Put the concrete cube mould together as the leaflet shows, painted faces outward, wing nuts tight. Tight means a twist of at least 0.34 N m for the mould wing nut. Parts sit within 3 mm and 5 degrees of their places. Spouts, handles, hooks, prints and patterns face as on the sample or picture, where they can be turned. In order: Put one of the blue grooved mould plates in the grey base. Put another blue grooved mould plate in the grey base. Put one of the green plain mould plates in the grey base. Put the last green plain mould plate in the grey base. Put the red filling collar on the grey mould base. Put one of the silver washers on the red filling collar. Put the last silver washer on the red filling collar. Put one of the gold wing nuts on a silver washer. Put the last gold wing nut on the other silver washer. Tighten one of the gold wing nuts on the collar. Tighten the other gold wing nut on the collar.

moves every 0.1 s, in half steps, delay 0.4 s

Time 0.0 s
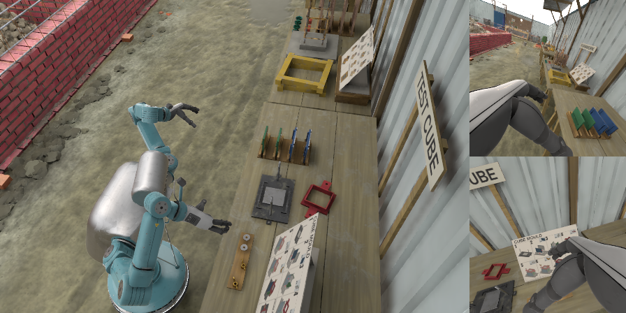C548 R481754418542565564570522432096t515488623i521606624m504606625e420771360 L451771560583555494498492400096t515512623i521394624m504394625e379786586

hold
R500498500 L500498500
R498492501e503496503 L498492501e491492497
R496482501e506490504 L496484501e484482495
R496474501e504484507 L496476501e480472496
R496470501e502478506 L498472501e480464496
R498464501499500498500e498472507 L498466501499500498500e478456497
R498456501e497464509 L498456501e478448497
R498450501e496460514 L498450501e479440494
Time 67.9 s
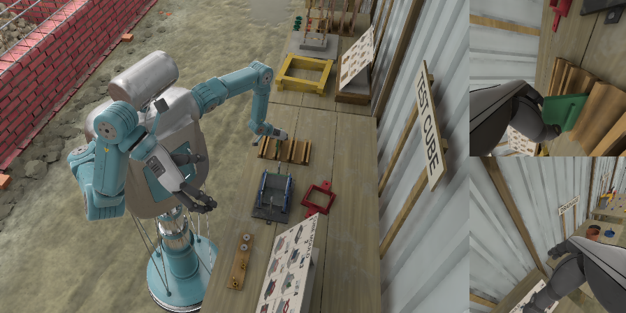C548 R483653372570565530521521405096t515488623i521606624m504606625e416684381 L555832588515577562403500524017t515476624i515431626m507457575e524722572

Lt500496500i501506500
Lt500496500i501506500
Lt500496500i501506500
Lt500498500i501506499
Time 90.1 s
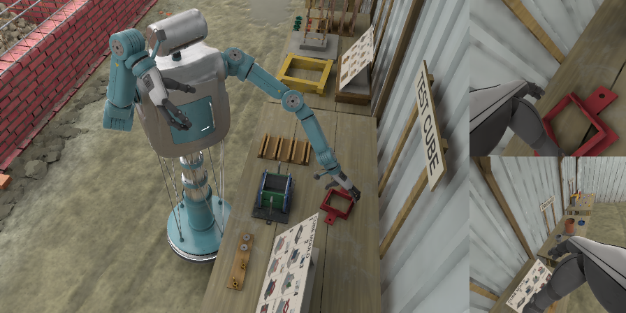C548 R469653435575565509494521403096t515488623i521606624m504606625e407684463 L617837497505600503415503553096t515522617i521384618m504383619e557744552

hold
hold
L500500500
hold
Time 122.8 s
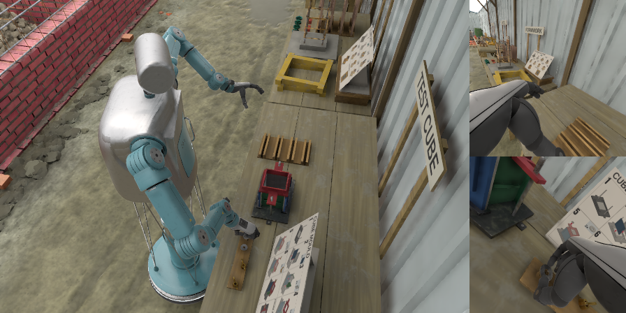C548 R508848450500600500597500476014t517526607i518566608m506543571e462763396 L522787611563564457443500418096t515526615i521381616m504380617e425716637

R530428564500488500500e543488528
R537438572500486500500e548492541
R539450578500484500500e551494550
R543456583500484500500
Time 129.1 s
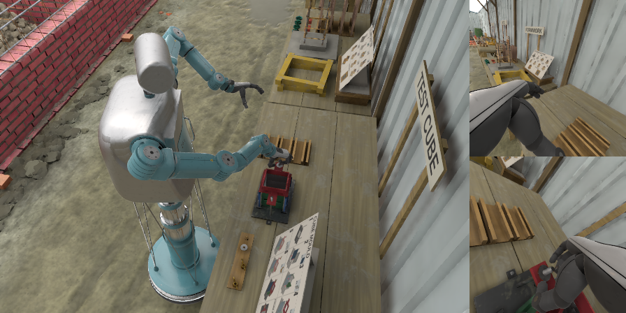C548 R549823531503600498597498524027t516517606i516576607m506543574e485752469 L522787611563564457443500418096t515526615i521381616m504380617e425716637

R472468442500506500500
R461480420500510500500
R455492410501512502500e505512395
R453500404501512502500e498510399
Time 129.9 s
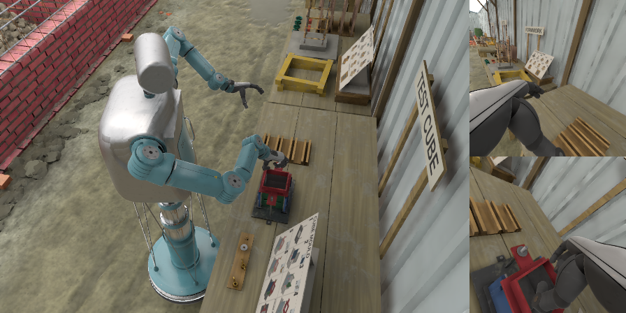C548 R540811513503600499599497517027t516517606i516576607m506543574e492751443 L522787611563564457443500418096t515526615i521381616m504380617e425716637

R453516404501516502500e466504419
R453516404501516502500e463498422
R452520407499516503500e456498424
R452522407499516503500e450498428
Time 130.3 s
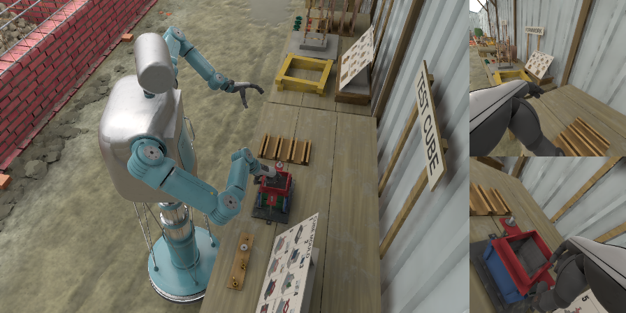C548 R530813492502600499600498506027t516517606i516576607m506543574e488754422 L522787611563564457443500418096t515526615i521381616m504380617e425716637

R454526406501516502500e449494429
R454530408501516502500
R455536412501514502500
R456542413500512500500
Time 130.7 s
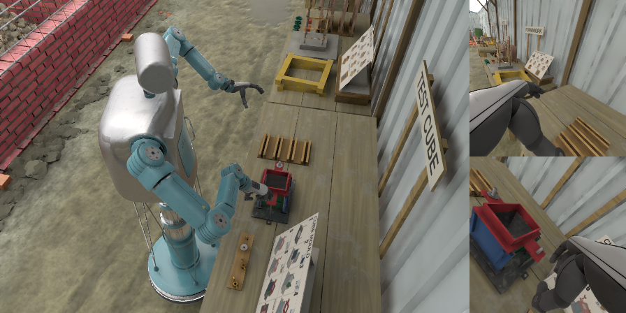C548 R519816472501600499600499494027t516517606i516576607m506543574e479754405 L522787611563564457443500418096t515526615i521381616m504380617e425716637

R461552420500512500500
R467560433500510500500
R475562451500508500500e475502487
R483556470500506500500
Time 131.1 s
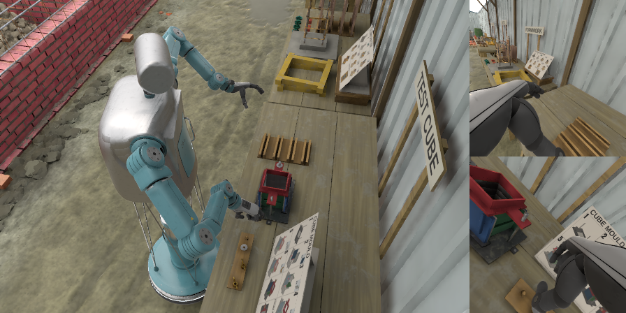C548 R510823452500600500599500484027t516517606i516576607m506543574e467753391 L522787611563564457443500418096t515526615i521381616m504380617e425716637

R493542485
R496528495501502502500
R499516498
hold
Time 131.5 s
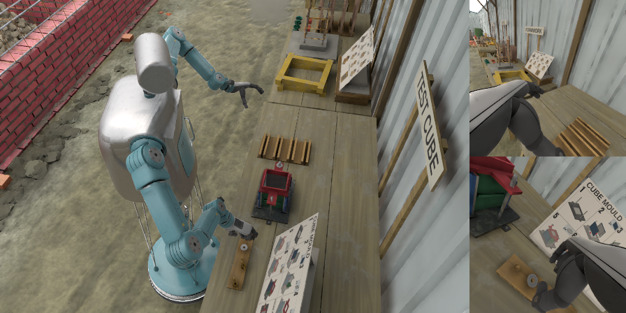C548 R503835440500600500597500477027t516517606i516576607m506543574e458752384 L522787611563564457443500418096t515526615i521381616m504380617e425716637

hold
hold
R508514499t500501500i500499500
R514528497499500498500t500504499i500496499m500500498
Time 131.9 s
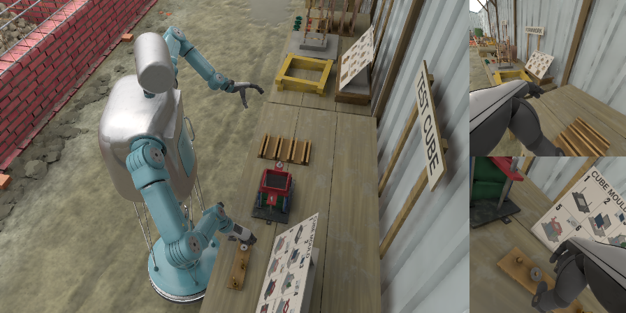C548 R502841438499600500597501476027t516517606i516576607m506543574e457754385 L522787611563564457443500418096t515526615i521381616m504380617e425716637

R512538498t500501500i500499500m500501500
R508540497m500500501
R504536499
R502528499
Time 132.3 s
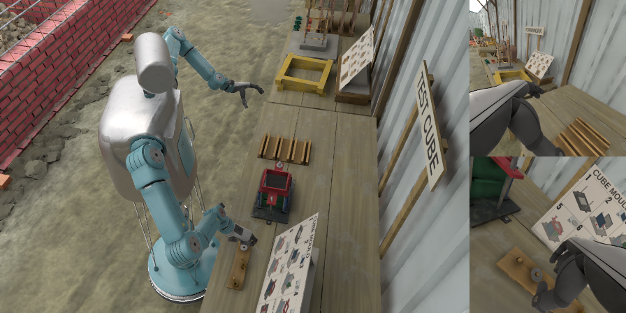C548 R503843438500600500597500476027t516518606i516576607m506543574e457755386 L522787611563564457443500418096t515526615i521381616m504380617e425716637

R500518500
hold
hold
hold
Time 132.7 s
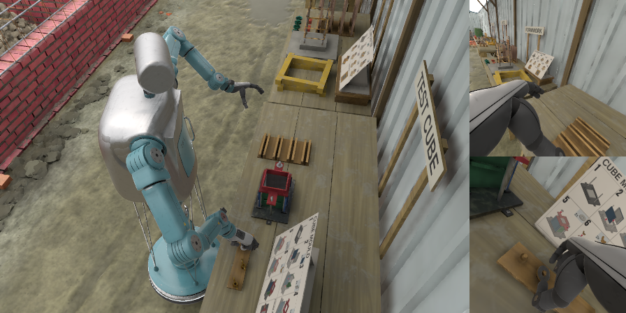C548 R505850438500600500597500476025t516519606i516575607m506543574e457759389 L522787611563564457443500418096t515526615i521381616m504380617e425716637

Rt501505500i501495500
hold
Ri501495500
Ri500495500
Ri500495500
Rt500502500i500495500
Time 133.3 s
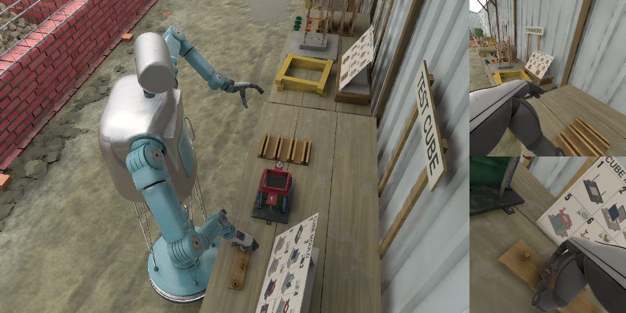C548 R505852438500600500597500476024t516520606i516574607m506543574e457760390 L522787611563564457443500418096t515526615i521381616m504380617e425716637

Rt500503500i500495500
Rt500501500i500500501
R500500500t500501499i500498499m500500499
Rt500503499i500497498m500500497
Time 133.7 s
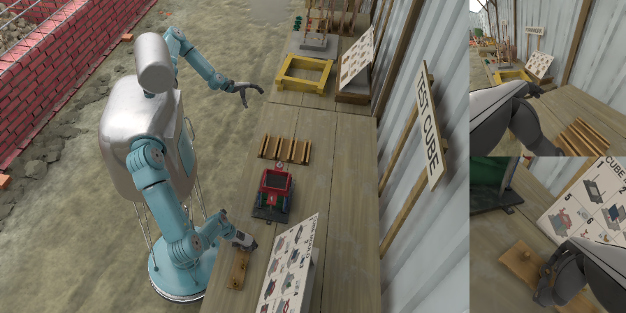C548 R505852438500600500597500476016t517524606i517567607m506543574e457760390 L522787611563564457443500418096t515526615i521381616m504380617e425716637

R500494500
R500480500t501504499i501496499m500500497
R503464503m500500497e509482489
R508456510t500502499i501496499m500500497
R517450524500502500500t499501499i500497499m500500497
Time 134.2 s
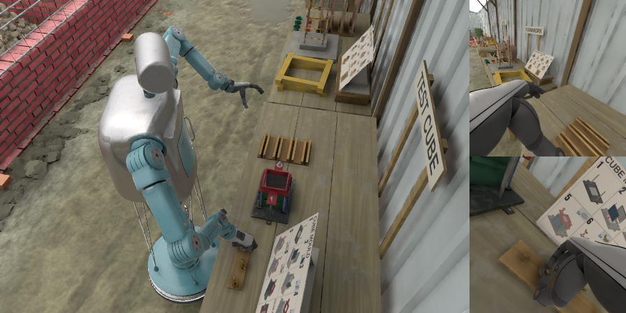C548 R505852438500600500597500476014t517525607i517565608m506543573e457760390 L522787611563564457443500418096t515526615i521381616m504380617e425716637

R528442539500506500500
R539436554500506500500
R544438561498508501500
R548440566500508500500e553500545
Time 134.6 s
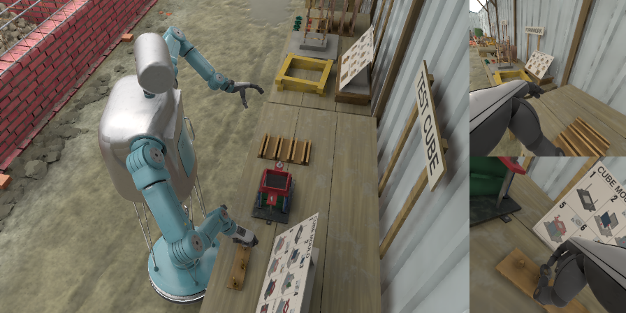C548 R506844439500600500597500475014t518526607i518566608m506543569e458757388 L522787611563564457443500418096t515526615i521381616m504380617e425716637

R550440568500508500500
R550442568500510500500
R549444570500510500500
R551446569500508500500
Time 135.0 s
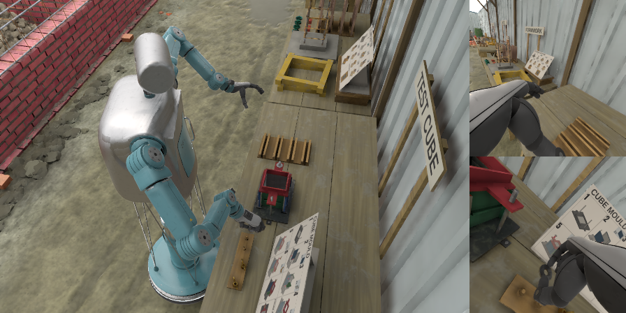C548 R514831451500600500595499470014t517526607i517566608m506543568e465757392 L522787611563564457443500418096t515526615i521381616m504380617e425716637

R553450569500508500500e551490569
R547460564500508500500
R541474558
R531492542500502500500
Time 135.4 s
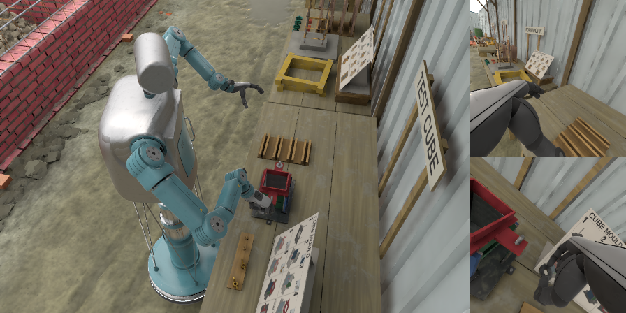C548 R525819465500600500593500464014t517526607i517566608m506543568e476757404 L522787611563564457443500418096t515526615i521381616m504380617e425716637

R518508521
R507518508
R501522502
R500516500
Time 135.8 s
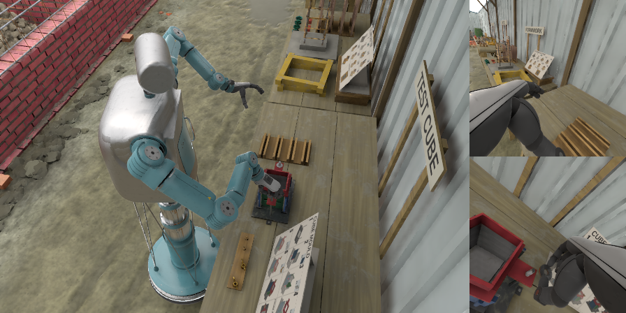C548 R535811478500600500592500460014t517526607i517566608m506543568e485755419 L522787611563564457443500418096t515526615i521381616m504380617e425716637

R500508500
hold
hold
hold
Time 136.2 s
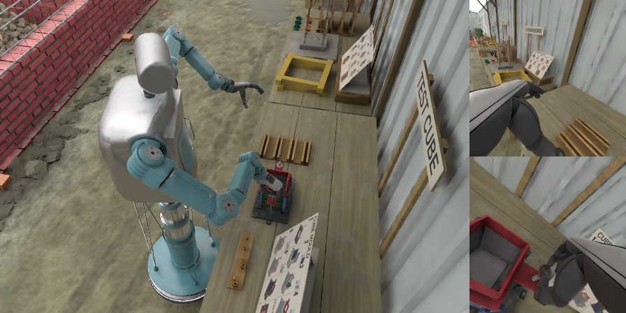C548 R536815480500600500592500460014t517526607i517566608m506543568e486757423 L522787611563564457443500418096t515526615i521381616m504380617e425716637

R498504501499502498500
R498510501497502497500
R498512501
R500512500497500499500
R500510500
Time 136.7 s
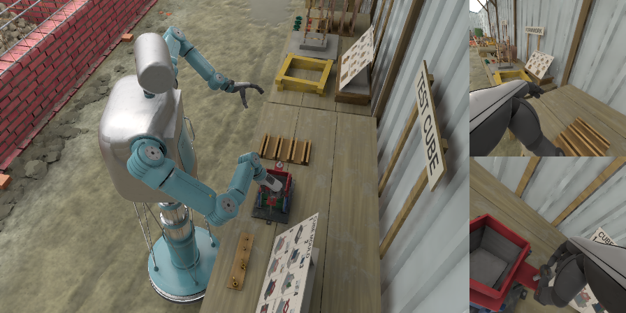C548 R536816480500600500591500460014t517526607i517566608m506543568e485757423 L522787611563564457443500418096t515526615i521381616m504380617e425716637

R500510500
R500508500
R500508500
hold
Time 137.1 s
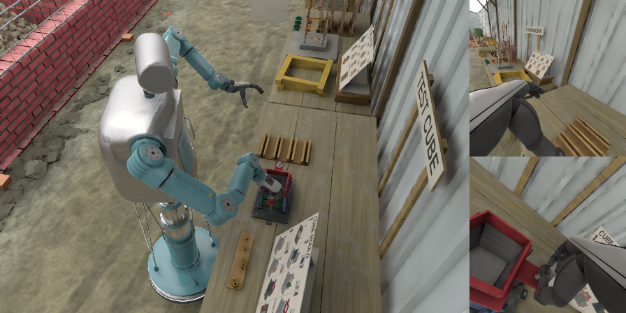C548 R536818480502600498591498459014t517526607i517566608m506543568e485758424 L522787611563564457443500418096t515526615i521381616m504380617e425716637

hold
hold
R500508500
R500518500
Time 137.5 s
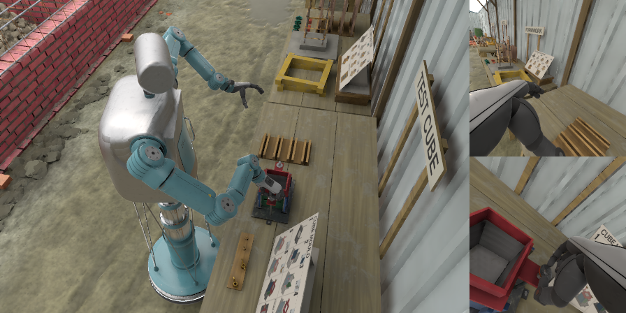C548 R536820480502600498591498459014t517526607i517566608m506543568e485759425 L522787611563564457443500418096t515526615i521381616m504380617e425716637

R500522500
R498520501
Re501498502
hold
R502500499i501496498m500500501
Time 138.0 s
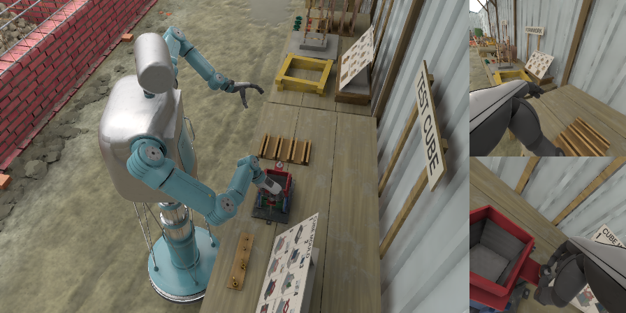C548 R536822480502600498591497459014t517526607i517566608m506543568e484760425 L522787611563564457443500418096t515526615i521381616m504380617e425716637

hold
R500500500
Ri500498499
Rt500501500i499500500m500500499
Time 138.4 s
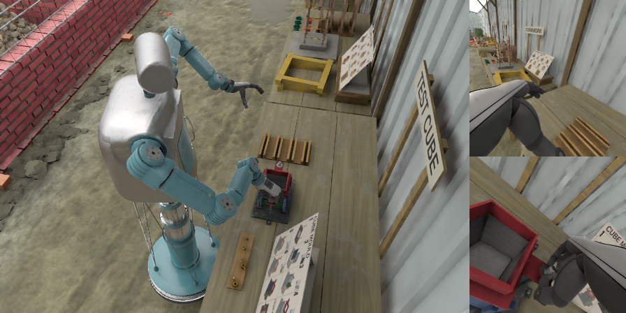C548 R536824480502600498591497459014t517526607i517566608m506543568e484760426 L522787611563564457443500418096t515526615i521381616m504380617e425716637

Rt500499500i500501500
Rt500498500i500502500
Rt500497500i500503500
Rt499493500i499508500m500500503
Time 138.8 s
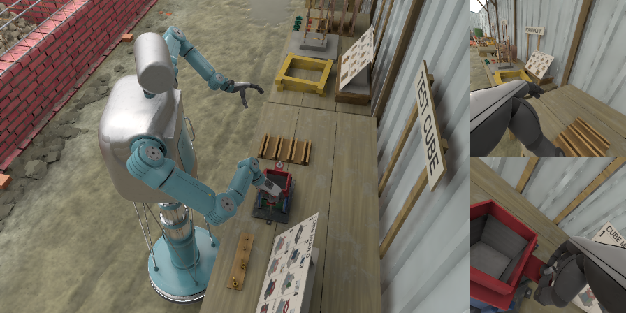C548 R536824480502600498591498459014t517526607i518566608m506543568e484760426 L522787611563564457443500418096t515526615i521381616m504380617e425716637

Rt499493500i499509500m500500505
Rm500500505
Rm500500504
hold
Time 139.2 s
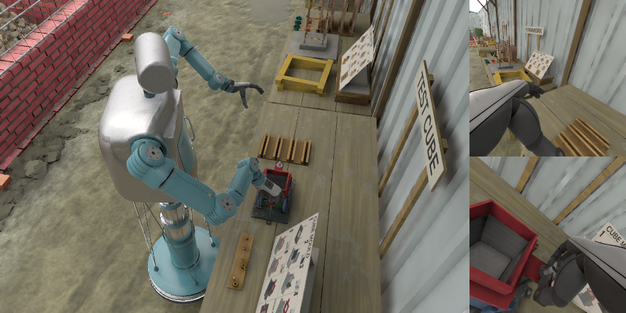C548 R536824480502600498591498459016t517524607i517568608m506543567e484760426 L522787611563564457443500418096t515526615i521381616m504380617e425716637

R500494500m500501502
R500480500m500501502
R500468500
R500462500m500499500
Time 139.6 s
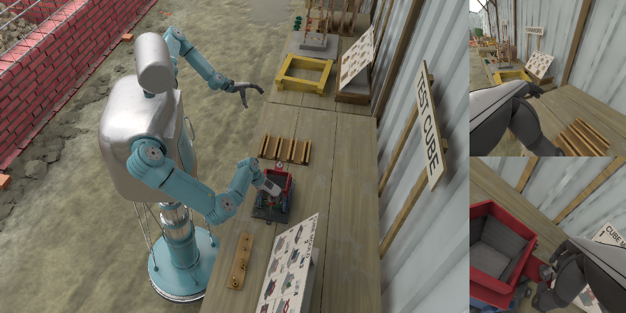C548 R536824480502600498591497459027t516517607i516576608m506543573e484760426 L522787611563564457443500418096t515526615i521381616m504380617e425716637

R498460494m500500499
R493458485
R489460479
R489468479
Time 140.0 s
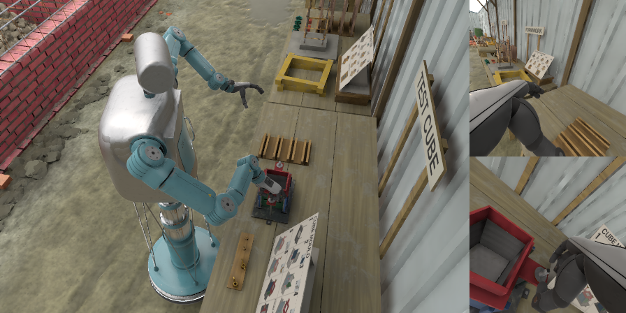C548 R536819480502600498591498459028t516517607i516577608m506544575e484759425 L522787611563564457443500418096t515526615i521381616m504380617e425716637

R493480485e504488482
hold
hold
R500500500
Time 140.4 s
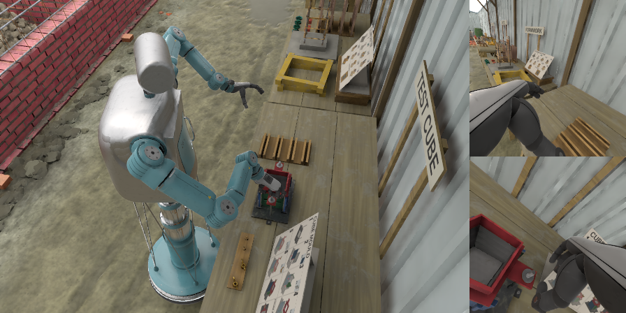C548 R534811477502600498591497459028t516517607i516577608m506544574e485756420 L522787611563564457443500418096t515526615i521381616m504380617e425716637

hold
hold
Rt501499504i499503505
Rt502491512i498512513
Rt501481516i499522515
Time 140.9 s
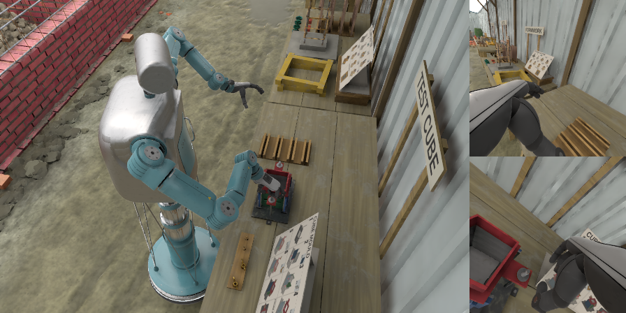C548 R534809476502600498591497459028t516517607i516577608m506544574e486755418 L522787611563564457443500418096t515526615i521381616m504380617e425716637

Rt497475511i500524509
Rt499481505i501515503
Rt500489501i501506500
Rt500495500
hold
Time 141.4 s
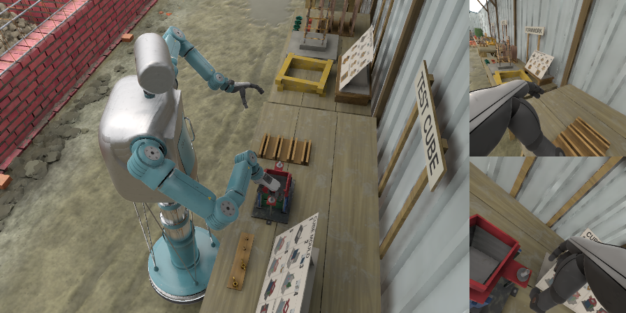C548 R534809476502600498591498459051t518504621i514595623m506544574e486755418 L522787611563564457443500418096t515526615i521381616m504380617e425716637

R499502498t499505501i500498501
R491506486502500499500t499511501i500492501
R483510470506500498500t500512501i500489502
R476514453509500495500t500513500i500488500
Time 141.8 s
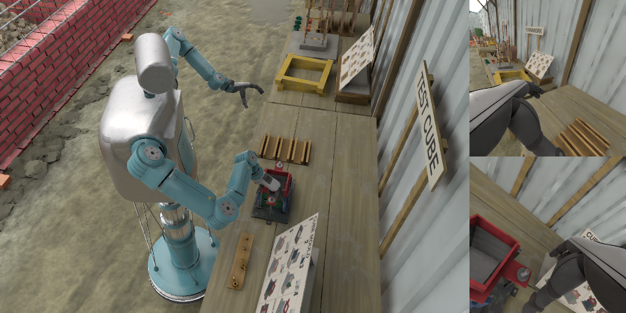C548 R534809476502600498591498459071t516488623i515605624m506544574e486755418 L522787611563564457443500418096t515526615i521381616m504380617e425716637

R469518439511498494500t500512500
R461524427515498495500t500512500i500497498
R458528419521498493500t500513500i500495499e431484401
R454530414523498492500t500512500i500489500e420474400
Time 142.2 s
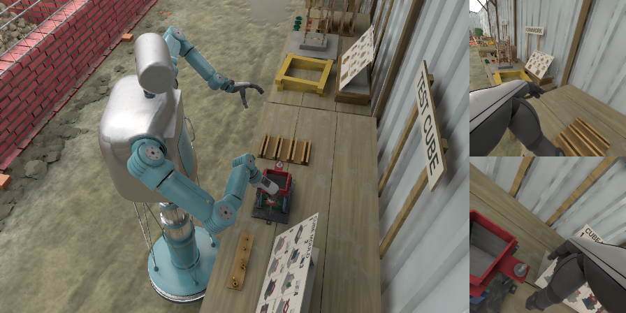C548 R531811472503600500591498459054t516500625i515594627m506544574e484755414 L522787611563564457443500418096t515526615i521381616m504380617e425716637

R454530412525498492500i500488500e414466407
R454530412526498489500t500501500i500489500
R454530414528496489500t500501500i500495500
R454530414528496490500t500498500i500499500
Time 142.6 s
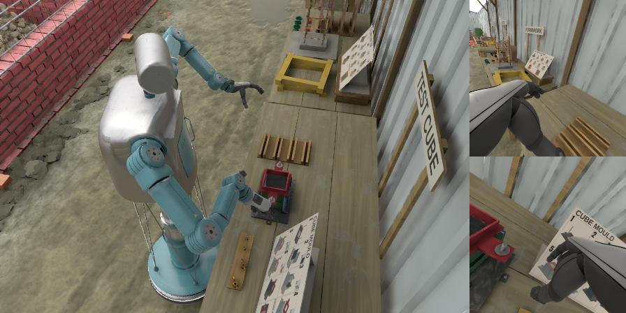C548 R523816456508599513592498460036t516515625i515587625m506544574e472754396 L522787611563564457443500418096t515526615i521381616m504380617e425716637

R456532413527496491500t500504499i500496499m500500499
R457536415526496489500t500501500i500498500m500500501
R459538421525498492500t500503500i500497500m500499500
R466532442518498496500t499500500i500500501m500500501
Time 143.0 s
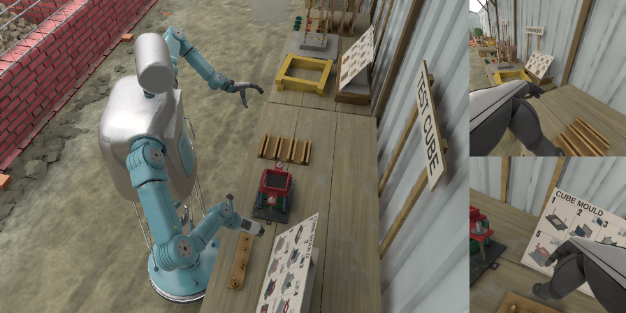C548 R514822439515594532592498462025t515519625i515575625m506544574e453746378 L522787611563564457443500418096t515526615i521381616m504380617e425716637

R478522461511498496500
R487518473507498496500t500499500
R488518477508498497500e477512501
R489518480508500497500e460524505
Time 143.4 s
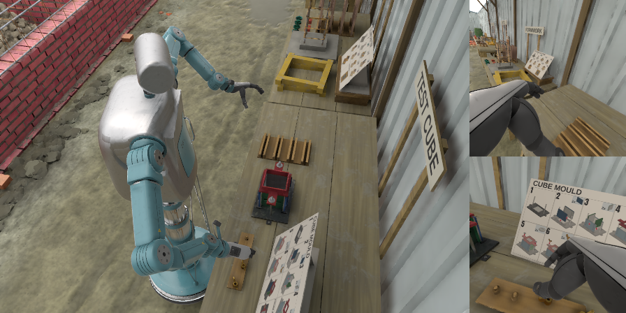C548 R505829422519586548593499463022t516521624i516573625m506543574e438739370 L522787611563564457443500418096t515526615i521381616m504380617e425716637

R490520482508500497500e441540513
R490520484506498498500e428552524
R491520480504500499500e419560536
R490520478e424562543
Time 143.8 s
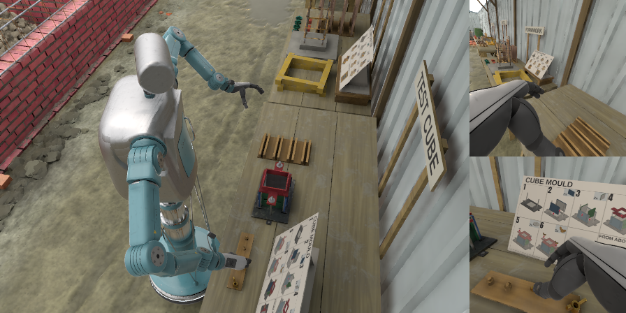C548 R501833416520582554594500465023t515521624i516573626m506544574e433739370 L522787611563564457443500418096t515526615i521381616m504380617e425716637

R494522481501502497500e438560548
R496516489
R498508494500502500500
hold
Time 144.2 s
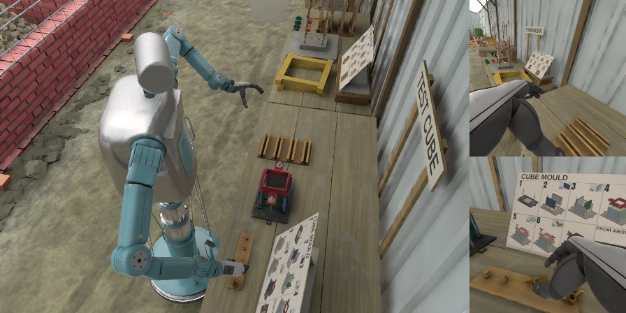C548 R499838413520580557594501466023t515521624i516573626m506544574e419750375 L522787611563564457443500418096t515526615i521381616m504380617e425716637

hold
hold
hold
hold
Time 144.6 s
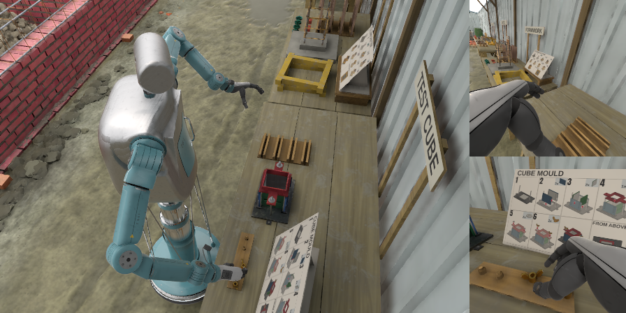C548 R498840411521579557594500465023t515521624i516573626m506544574e410758382 L522787611563564457443500418096t515526615i521381616m504380617e425716637

R507506508
R515512518
R521518525
R523522526502502499500
R517528520
R508532512
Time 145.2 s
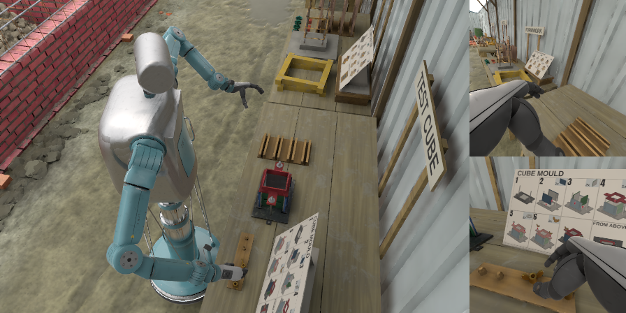C548 R499841411522579557594500465023t515521624i516573626m506544574e411758382 L522787611563564457443500418096t515526615i521381616m504380617e425716637

R502530506e498530526
R501524502e503518516
R501514497498500501500e501510510
hold
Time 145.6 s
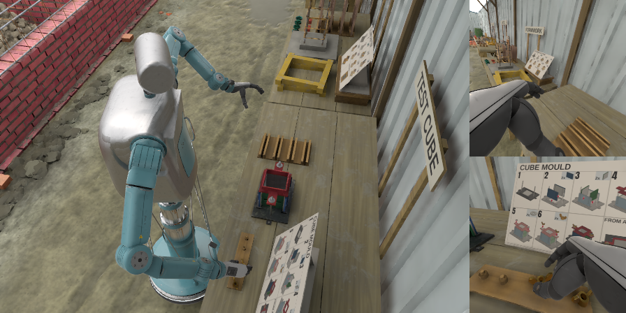C548 R503845416522578558593500464023t515521624i516573626m506544574e417762383 L522787611563564457443500418096t515526615i521381616m504380617e425716637

hold
Rt499500500
hold
Rt499505500i499493499
